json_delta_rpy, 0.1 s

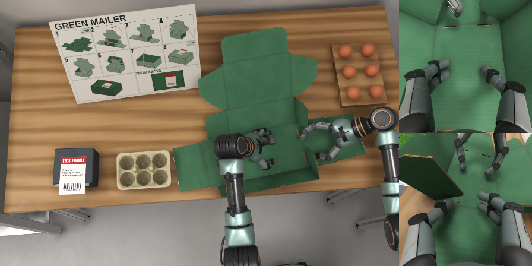R 598 -130 38, -1 80 -60, 96 17 20, 45, tips 0 -32 145, 12 30 146, -12 30 146. L 615 -7 23, 5 -61 -79, -99 5 -10, 56, tips 0 37 145, 12 -36 147, -12 -36 147. Base. Camera 330 278 1322, 28 -6 -96, -20 -98 0

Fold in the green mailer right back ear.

{"right": {"position": {"x": 0.1, "y": 11.5, "z": 0.3}, "rotation": {"roll": -0.9, "pitch": -1.0, "yaw": 2.4}}, "left": {"grip": 0.47}}
